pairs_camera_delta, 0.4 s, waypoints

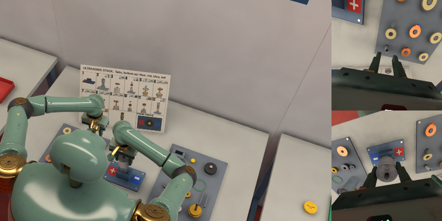R -177 209 1715, -7 61 79, -93 -32 16, 50. L -314 100 1840, -8 60 79, -94 -31 14, 32. Base. Camera 1641, 7 -60 -79

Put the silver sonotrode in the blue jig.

R: position x=-2 y=+21 z=+27 rotation rx=+0.0 ry=+0.0 rz=+0.1 grip=-10 | L: position x=+0 y=+0 z=+0 | base forward=+0 left=+0 turn_left=+0.0
